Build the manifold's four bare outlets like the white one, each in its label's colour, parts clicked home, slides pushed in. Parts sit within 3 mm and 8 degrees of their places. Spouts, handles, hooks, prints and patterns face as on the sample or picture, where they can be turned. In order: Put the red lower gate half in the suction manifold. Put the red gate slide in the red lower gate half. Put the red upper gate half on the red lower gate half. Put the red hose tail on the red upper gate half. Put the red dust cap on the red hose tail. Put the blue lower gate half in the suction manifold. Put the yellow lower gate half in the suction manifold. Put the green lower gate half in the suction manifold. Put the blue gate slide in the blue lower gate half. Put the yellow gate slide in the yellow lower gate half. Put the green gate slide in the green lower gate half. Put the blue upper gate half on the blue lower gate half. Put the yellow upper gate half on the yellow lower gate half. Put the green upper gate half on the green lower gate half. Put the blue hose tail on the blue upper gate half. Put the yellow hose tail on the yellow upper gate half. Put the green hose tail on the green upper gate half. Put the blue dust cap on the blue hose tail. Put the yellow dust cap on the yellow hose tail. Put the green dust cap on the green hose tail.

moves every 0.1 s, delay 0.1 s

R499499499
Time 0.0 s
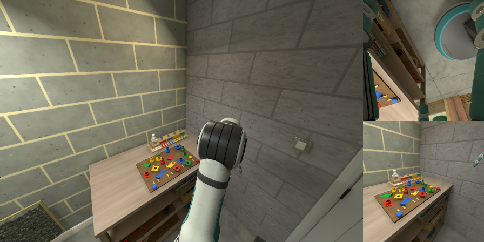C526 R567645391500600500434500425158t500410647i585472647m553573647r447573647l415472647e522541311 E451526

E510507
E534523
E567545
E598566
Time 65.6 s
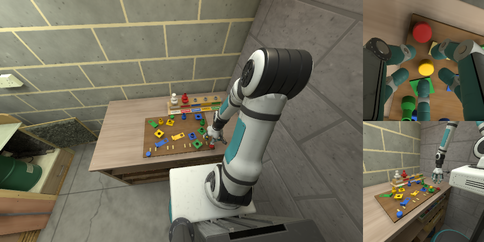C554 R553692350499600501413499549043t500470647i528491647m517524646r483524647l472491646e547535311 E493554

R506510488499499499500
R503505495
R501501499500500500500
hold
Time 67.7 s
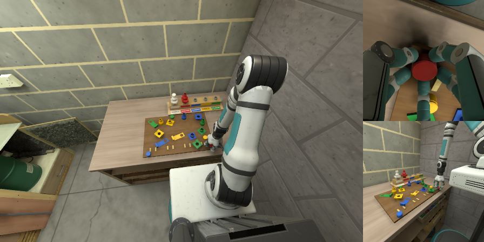C554 R555708348500600500413500548032t500476647i523493647m514520647r486520647l476492646e551546326 E493554

Rt500500499i499500500m500499500r501499500l505502500
Rt500502499i497501498m499498499r503497498l502501499
Rt500512494i483505491m491486492r511486491l514505492
Rt500522488i471509481m483476482r518476481l526509483
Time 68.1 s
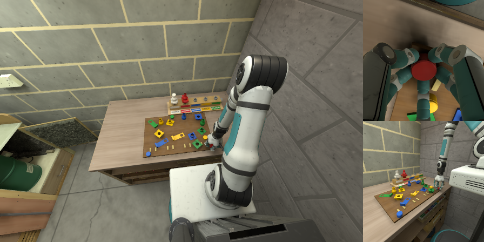C554 R555708348500600500413500548030t500477647i522493647m514519647r487519647l478493647e551546326 E493554

R500498499t500527483i464511473m478470474r522470473l533511475
R500492499i465511474m479471475
R500485501t500525484i466511475l532511477
R496476509500501500500r522471475
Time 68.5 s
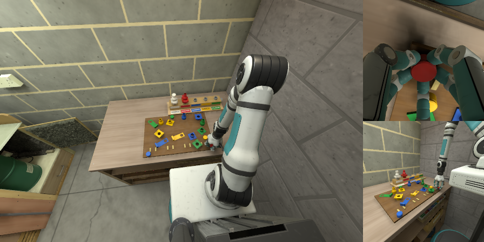C554 R555706348500600500413500548026t500479646i520494646m512518646r487517646l480493645e550544323 E493554

R491470519500502500500i466510475m481471476
R486469529500503500500
R482471536500503500500
R480474540500503500500
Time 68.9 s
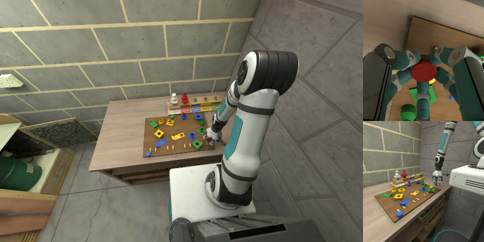C554 R550693358500600500414500551026t500480646i520494646m512518646r487517646l480493646e544538315 E493554

R480476541500504500500
R481478542500504500500
R480479542500503501500
R480480542500503501500
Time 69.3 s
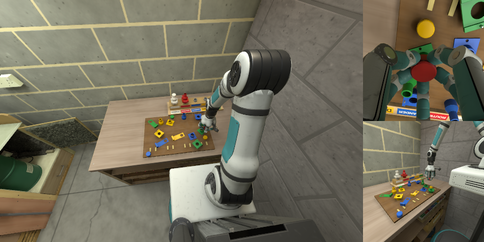C554 R541683377501600500417501556026t500480646i520494646m512518646r487517646l480493646e540539317 E493554

R480480542501504500500
R480481542501504500500
R480482542500503501500
R479483543500503501500
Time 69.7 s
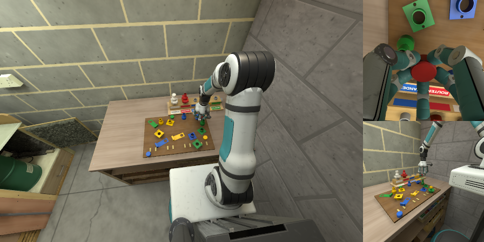C554 R532675396500600500420501561026t500480646i520494646m512518646r487517646l480493646e536543323 E493554

R479484544501504500500
R479484544501504500500
R480485544501504500500i466509475m481471475r523472474
R480486544500504501500
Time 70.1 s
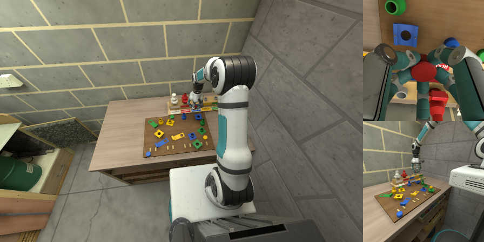C554 R522668416500600500424500565026t500480646i520494646m512518646r487517646l480493646e532551332 E493554

R479488544500503501500
R479490544501503500500
R479492544501504500500
R482496540501504500500
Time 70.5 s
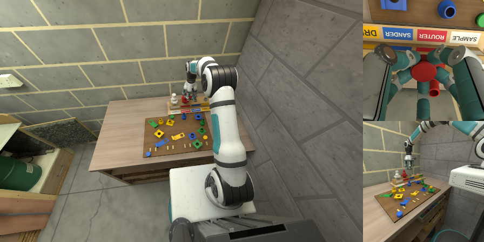C554 R512663435500600499428501569026t500479646i520494646m512517646r487517646l480493645e527567343 E493554

R485501534
R490505521501502501500
R496507510
R500504503
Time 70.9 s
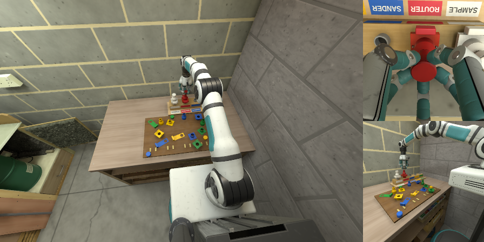C554 R506665448500600499431501572026t500479646i520494646m512517646r487517646l480493645e525582350 E493554

hold
R501499499501500500500
hold
hold
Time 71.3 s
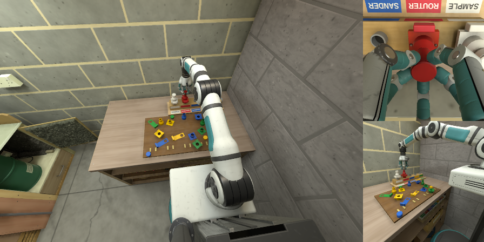C554 R506666449500600500431500572026t500479646i520494646m512517646r487517646l480493645e525582350 E493554

R501500499501500500500
R501501500
R501505499
R502509499
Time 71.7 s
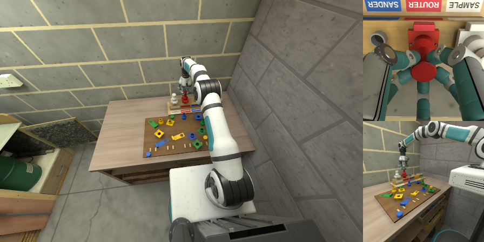C554 R506667449500600501431500572026t500479646i520494646m512517646r487517646l480493645e525582350 E493554

R502509499
R501507499
hold
hold
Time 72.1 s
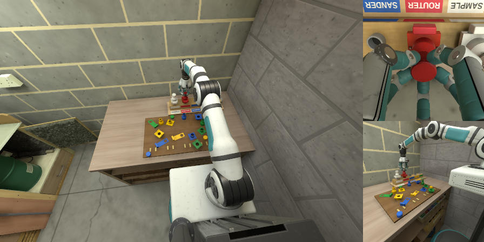C554 R506671449500600501431500572026t500479646i520494646m512517646r487517646l480493645e525584351 E493554

R501499499
hold
R501500499
R501503499
R501507499
R502511499
